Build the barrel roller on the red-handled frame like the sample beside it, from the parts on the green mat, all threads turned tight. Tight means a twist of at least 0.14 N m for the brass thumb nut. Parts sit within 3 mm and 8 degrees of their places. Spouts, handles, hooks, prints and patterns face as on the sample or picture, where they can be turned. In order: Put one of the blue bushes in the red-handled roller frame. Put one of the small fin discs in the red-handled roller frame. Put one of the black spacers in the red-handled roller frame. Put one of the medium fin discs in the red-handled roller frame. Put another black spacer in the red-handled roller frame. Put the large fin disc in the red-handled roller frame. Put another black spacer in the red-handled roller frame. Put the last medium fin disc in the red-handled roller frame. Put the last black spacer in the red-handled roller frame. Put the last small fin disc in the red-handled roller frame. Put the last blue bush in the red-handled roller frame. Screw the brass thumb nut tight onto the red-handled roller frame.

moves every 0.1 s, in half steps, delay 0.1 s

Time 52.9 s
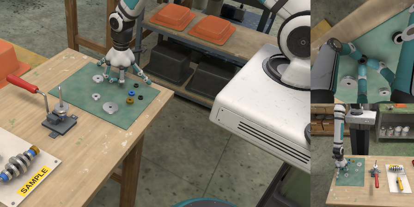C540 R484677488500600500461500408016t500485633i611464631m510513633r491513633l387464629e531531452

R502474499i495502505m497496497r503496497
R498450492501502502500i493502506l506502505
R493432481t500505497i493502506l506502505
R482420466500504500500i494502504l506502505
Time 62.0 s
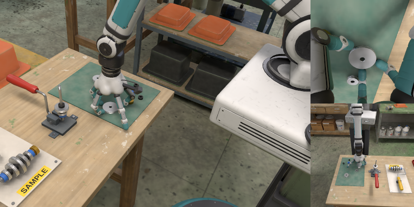C540 R481676446501600500403501478055t500464636i612463629m521528636r480528636l388464629e523522430

Rm497496498r503496498
Rt500500502m500499500r503496499
R503500501498498501500t500500504i500500501m499499500r501499500l501500500
Rt500504501i498501502m498497498r501498498l505502504
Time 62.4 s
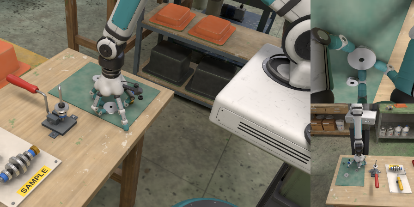C540 R481676446500600500403501477049t500465634i612463629m519526634r482525633l388464629e523522430

R500502500501498502500t500508500i494502505m496495497r502496498l506502505
Ri494502505l506502505
R500500500499498503500t500509496i494502505m496494497r504494497l506502505
R500492500t500509494i494502505l506502505
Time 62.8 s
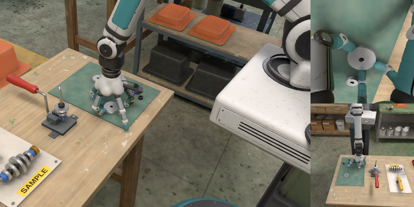C540 R481676446501600501403501475047t500466636i608465633m518525633r482524633l394466634e523522430

R500476500t500509493i494502505l506502504
R498446496501496502500i494502504l506502504
R491420491500492500500i494502504l507502504
R478404481500488500500i493502504l507502504
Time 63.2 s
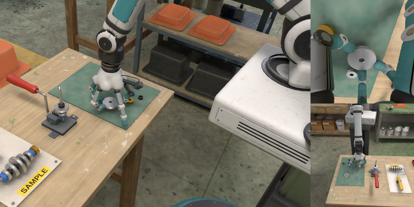C540 R480669446500600500404500473047t500467634i600467639m518525633r482525633l401468640e526518429

R466402474500484500500t500508496i493502504l507502504
R454408466500482500500i493502504l506502503
R446414459500482500500i494502503l505502503
R440422455500482500500
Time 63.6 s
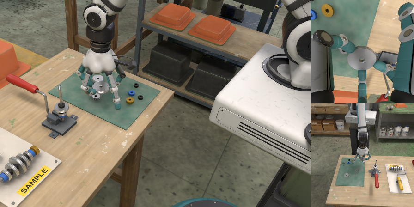C540 R472649439500600501408500462047t500467634i593470643m518525633r482525633l409470644e532507422

R436428452498482501500
R433440450498482501500
R433454450500482500500
R442470456500482500500
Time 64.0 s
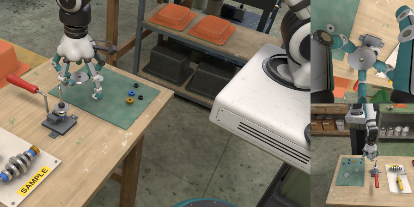C540 R457635429500600500414500450047t500467634i590471645m518525633r482525633l411471645e533504415

R454480466500482500500
R469488477498486501500
R483494486498490501500
R493498494
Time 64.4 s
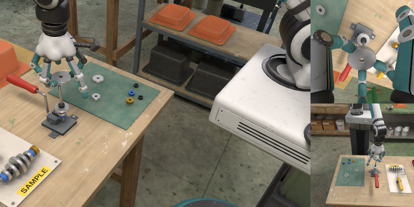C540 R448631422500600500420500440047t500467634i590471645m518525633r482525633l411471645e530508411

hold
Rt500509495m497493498r503494498
hold
hold
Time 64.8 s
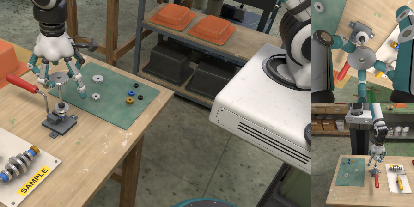C540 R447631421500600500421500439047t500467634i590471645m518525633r482525633l411471645e529508411

hold
R502508499
R501518497
R502520499
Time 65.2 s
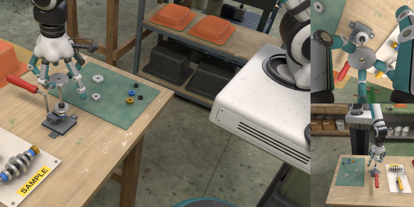C540 R447633421500600500421500439047t500467634i590471645m518525634r482525634l411471645e529509411

R501516502
R503514501
R503518501
R504532500
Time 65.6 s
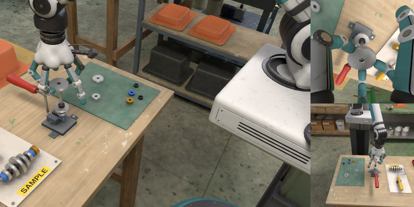C540 R447637421500600500421500439047t500467634i590471645m518525634r482525634l411471645e527511411

R503548501
R502558499
R502556499
R504542500
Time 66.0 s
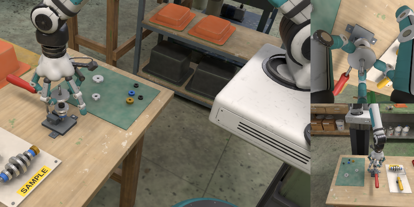C540 R446648421500600500421500439047t500467634i590471645m518525634r482525634l411471645e523516412

R504526500
R503510501
R503502501
hold
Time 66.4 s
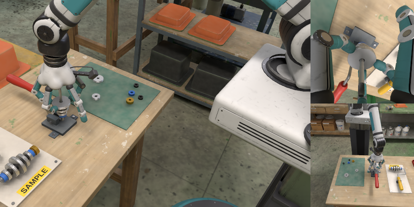C540 R446653421500600500421500439047t500467634i590471645m518525634r482525634l411471645e520520412

hold
Rt500506497m498494497r502495498
R503498501500498500500t500502499m499498499r501498499
Rt500500501m500501500r500501500
R503496501500498500500t500500501
Rt500499501m501501500r499501500
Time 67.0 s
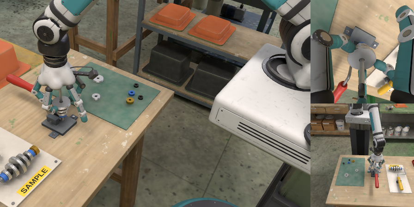C540 R447654421500600500421500438048t500466634i590471645m519525634r482525634l411471645e520520412

R502498499500498500500t500499502
Rt500497504m502502501r498502501
Rt500495505i508498496m504506506r496505506l492497496
R504490500t500496504i515495491m503505506l487496492
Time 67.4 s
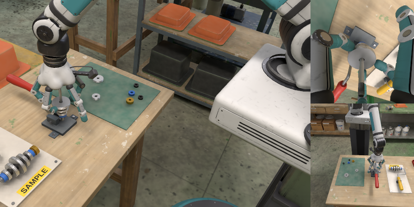C540 R446653421500600500422500437052t500464637i590471645m520527634r481527634l411471645e520520412

R504482500t500499501i516495490m502503504l482494489
R503476501t500502499i514495490l485495489
R503474501i510497492r500499500l489496491
R503480501l494498494
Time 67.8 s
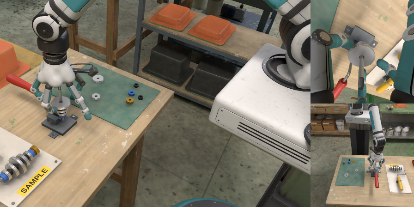C540 R447651421500600500422500437061t500462640i606466635m523532640r477532640l394466635e521518412

Rt500499500i503499497l496499497
Ri502499498
hold
R503496501t500502498m499498498r501499498
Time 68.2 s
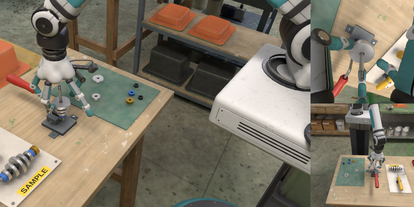C540 R447648421500600500422500437061t500462639i612464630m523532640r477531640l387464629e522517412

R503484501t500506494m497495494r503496494
R503468501500498500500t500509493m495493493r505493493l500500499
R504444500500496500500t500510496m494492495r506492495
R509426505500494500500m493491498r507491498
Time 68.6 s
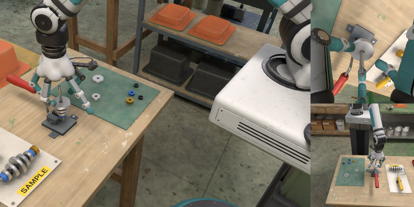C540 R446645421500600500422500437050t500468634i613463629m520527635r480527635l388464630e523516412

R523426522500490500500m496495499r504495499
R540436543500486500500t500503499m497496499r503496499
R557452562500486500500t500503500r501498500
R569462574500486500500t500493501r501499499
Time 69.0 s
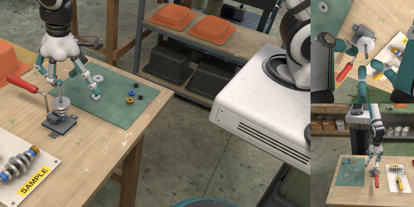C540 R451631426500600500427500431033t500475633i613463629m514520633r486519633l391465633e531506413

R576472579500486500500t500502500r501500500l496498496
R577478581500486500500
R575486582500486500500t500505499
R575492582502484499500
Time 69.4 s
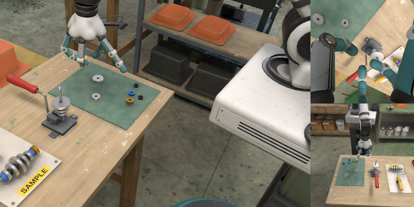C540 R466625442499600500435499424031t500476633i613463629m514519632r487519632l391464632e542498419

R577498581502484499500l496499496
R577502581500486500500
R577512581499486498500
R574524580501486497500
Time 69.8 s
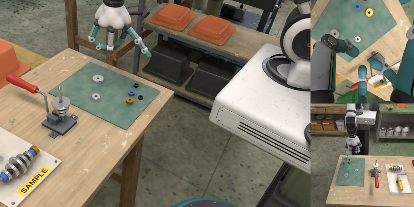C540 R482624460499600500444499417030t500477633i613463629m514519632r487519632l390464632e550494426

R568544572502486499500
R560560563502486499500
R547580549500486500500
R534594535500486500500
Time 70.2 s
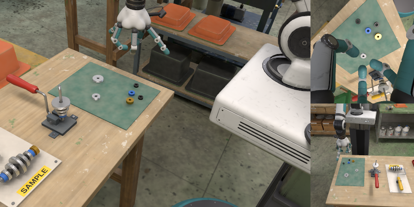C540 R496634476500600500453500412030t500477633i613463629m514519632r487519632l390464632e552496434

R523602520503486501500
R514602511503486501500
R507590506503486501500
R503574503500486500500
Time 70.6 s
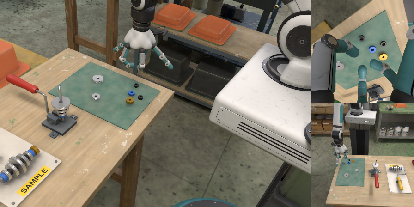C540 R501655481500600500463500407030t500477633i613463629m514519632r487519632l390464632e544508445

R504550498500488500500
R502530499501492502500
R502512499
hold
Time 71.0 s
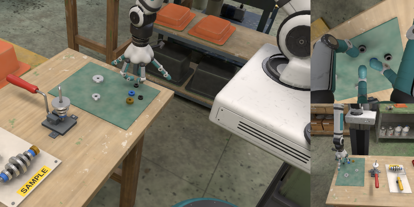C540 R501667481500600500471500404030t500477633i613463629m514519632r487519632l390464632e540516449

R503498501500500500500
hold
R502500499
R502508499
R502518499
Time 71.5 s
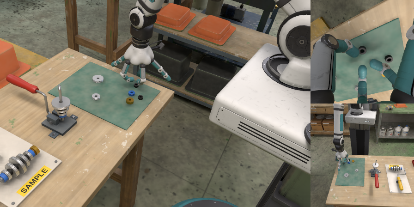C540 R501668481500600500472500404030t500477633i613463629m514519632r487519632l390464632e539516450

R502530499
R502536499
R503530501
R503520501
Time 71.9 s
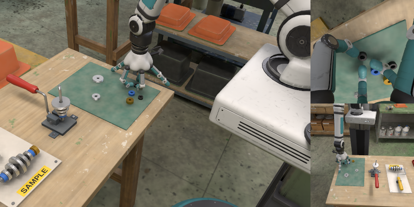C540 R501675481500600500472500404030t500477633i613463629m514519632r487519632l390464632e537521452

R502508499
R502502499
hold
hold
Rt500503500m498498500r501497500l497499498
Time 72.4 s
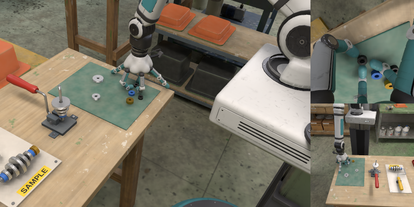C540 R501677481500600500472500404029t500477632i613463629m513518632r487519632l390464632e536523452

Rt500505500m497496500r502496500
R502500499500502500500
Rt500504500m497496500r503496500
R503500501500502500500t500504500m497496500r503496500
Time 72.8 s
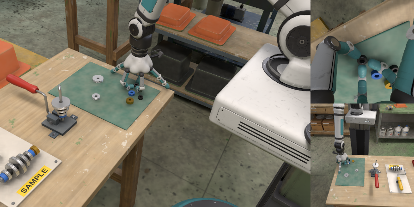C540 R501677481500600500471500404021t500482632i613463629m511515632r489515632l388463629e536523452

Rt500504500
R503500501500502500500t500502500m497496500r503496500
R502498499t500501499i499500501m499499499r501499499l501500501
R502488499t500503497i496502504m498498497r502498497l503501503
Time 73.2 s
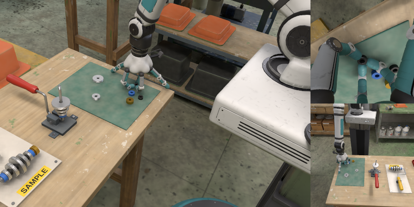C540 R501677481500600500470500405016t500484633i613463629m509513633r491513633l387463629e536523452

R502474499t500505496i494502505m497497496r502497496l506502505
R495450494500502500500i494502505l506502505
R487428482500504500500i494502505m498496498l506502505
R472418467500506500500i494502505r503497498l506502505
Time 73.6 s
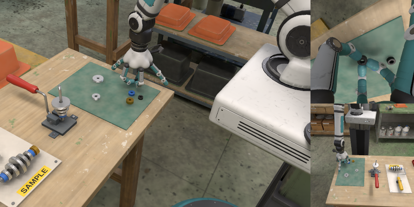C540 R500670480500600500469500405015t500485632i607465634m509513632r491512631l393465634e538519450

R460418452500508500500i494502505l506502504
R450426444500508500500i494502504l506502504
R445434437500508500500i494502504l506502504
R441440435500508500500l506502504
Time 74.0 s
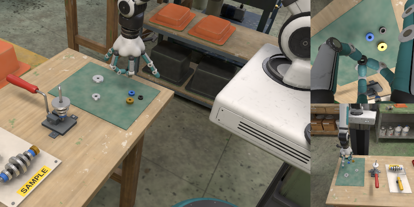C540 R491653470500600501463501407015t500485632i600468640m509512632r491512632l400467639e540508439

R440444431498508501500i496501503m497496497l507502504
R439450429498508501500l507502504
R436454428498508501500i499500501r502497498
R436460428498510501500i503499498l504502502
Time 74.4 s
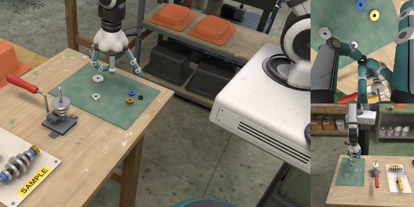C540 R477642455500600501458500409015t500485632i596469643m509512632r491512632l408470644e539503428

R435464426500510500500
R434468425500508500500
R433472425498508501500
R436478428498508501500
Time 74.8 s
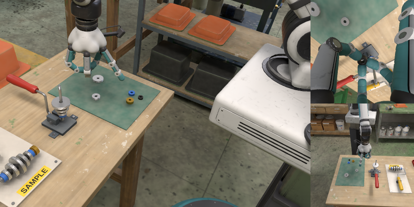C540 R462634438500600501452501413015t500485632i599468641m509512632r491512632l411471645e536503420

R440482433498508501500
R452488443498508501500
R462492456500508500500
R476496471500506500500
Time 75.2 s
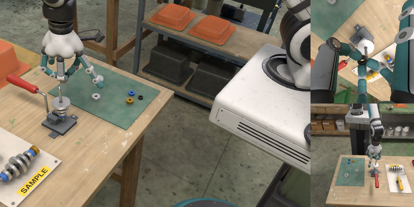C540 R450632425500600500446500416015t500485632i599468641m509512632r491512632l411471645e531506413

R488498484499504503500
R497498493
hold
hold
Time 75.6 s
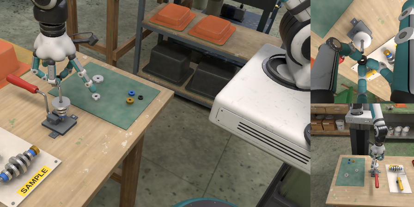C540 R447631421500600500444500417015t500485632i599468641m509512632r491512632l411471645e529508411

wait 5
R504508500
R504518500
R503522501
R503518501
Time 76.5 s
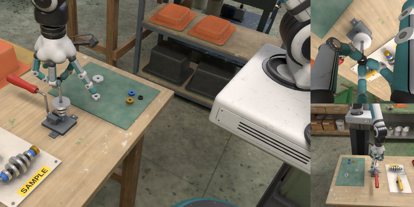C540 R447634421500600500444500417015t500485632i599468641m509512632r491512632l411471645e528509411

R503514501
R503514501
R503528501
R503542501
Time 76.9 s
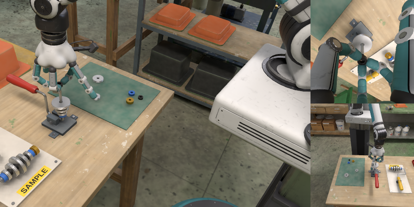C540 R447638421500600500444500417015t500485632i599468641m509512632r491512632l411471645e527511412

R503550501
R503552501
R504540500m497496496r503498498
R504524500
